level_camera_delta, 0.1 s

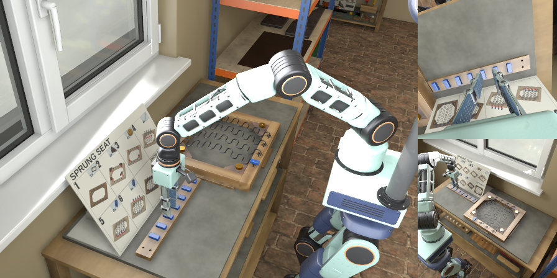R -71 959 916, 1 100 0, -39 1 -92, 29. Base. Camera 1070, 3 60 80, 100 -5 0

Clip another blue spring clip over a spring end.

R471511465500500501500 B500500500
